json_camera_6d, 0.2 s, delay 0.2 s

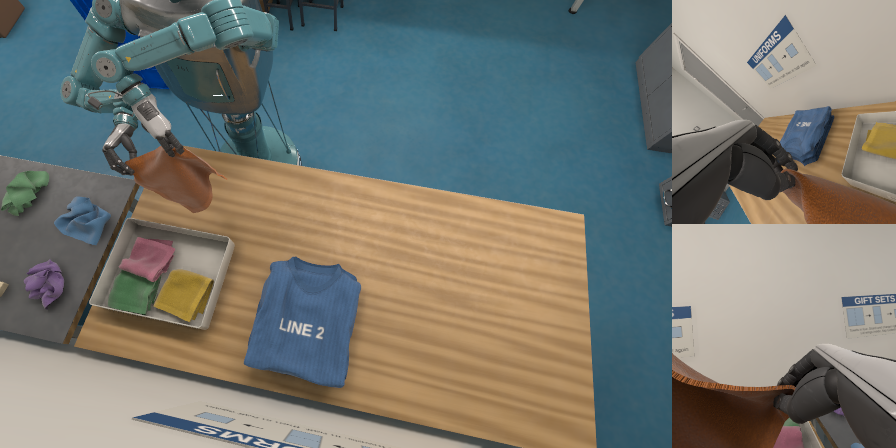R -601 -161 1067, 46 87 18, -62 46 -63, 0, tips 13 45 122, 20 53 125, 4 54 124. L -430 -195 950, 9 49 87, -70 -59 40, 0, tips 12 -42 123, 23 -53 125, 3 -56 125. Base. Camera 1982, -1 -37 -93
{"right": {"position": [-0.601, -0.161, 1.067], "rotation": [0.631, -0.175, -0.756, -0.625, 0.463, -0.629], "gripper": 0.000, "thumb": [0.013, 0.045, 0.122], "index": [0.020, 0.053, 0.125], "middle": [0.004, 0.054, 0.124]}, "left": {"position": [-0.430, -0.195, 0.950], "rotation": [-0.708, 0.643, -0.292, -0.700, -0.589, 0.404], "gripper": 0.000, "thumb": [0.012, -0.042, 0.123], "index": [0.023, -0.053, 0.125], "middle": [0.003, -0.056, 0.125]}, "base": [0.000, 0.000, 0.000]}

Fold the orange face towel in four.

{"right": {"position": [-0.603, -0.161, 1.054], "rotation": [0.754, -0.203, -0.625, -0.436, 0.557, -0.707], "gripper": 0.000, "thumb": [0.018, 0.069, 0.110], "index": [0.020, 0.036, 0.116], "middle": [0.005, 0.045, 0.120]}, "left": {"position": [-0.417, -0.197, 0.967], "rotation": [-0.758, 0.583, -0.290, -0.647, -0.619, 0.445], "gripper": 0.000, "thumb": [0.019, -0.070, 0.109], "index": [0.019, -0.035, 0.116], "middle": [0.004, -0.045, 0.119]}, "base": [0.000, 0.000, 0.000]}
